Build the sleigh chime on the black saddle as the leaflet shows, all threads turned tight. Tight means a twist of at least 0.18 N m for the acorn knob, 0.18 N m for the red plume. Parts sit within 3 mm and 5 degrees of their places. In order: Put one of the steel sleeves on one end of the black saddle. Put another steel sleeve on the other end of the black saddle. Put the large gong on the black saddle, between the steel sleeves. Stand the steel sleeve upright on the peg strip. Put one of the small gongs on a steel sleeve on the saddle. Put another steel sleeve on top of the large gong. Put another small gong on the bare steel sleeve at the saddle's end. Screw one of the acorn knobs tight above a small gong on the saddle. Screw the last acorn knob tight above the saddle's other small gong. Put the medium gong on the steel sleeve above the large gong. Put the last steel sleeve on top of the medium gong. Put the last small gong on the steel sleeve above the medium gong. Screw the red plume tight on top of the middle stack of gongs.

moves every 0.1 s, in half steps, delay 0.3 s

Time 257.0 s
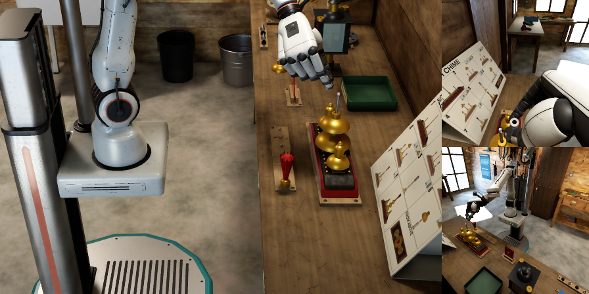C535 R566698606553584490480501402001t521551676i522582678m509564589r485560580l469559572e438625613

R520500498498500504500
R540500496498500507500
R541504494498500507500
R526504495498500504500
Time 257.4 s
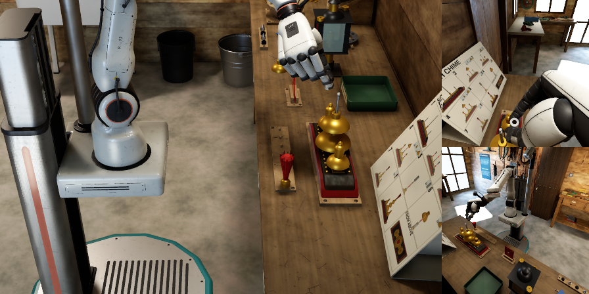C535 R566698606553584490481500402001t521551676i522582678m509564589r485560580l469559572e438625613

R510502499499500501500
R501502499
R499502499
R499504499
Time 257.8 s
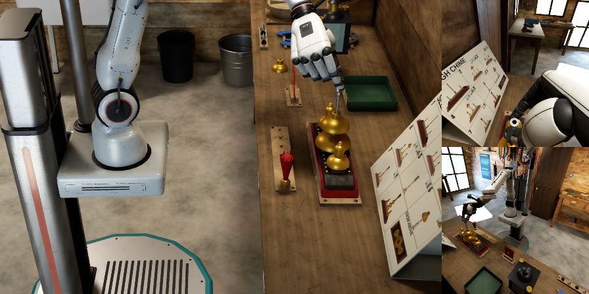C535 R573699605548587489480498402001t521551676i522582678m509564589r485560580l469559572e446628616

R499506499
R497508500
R496508498
R497508500
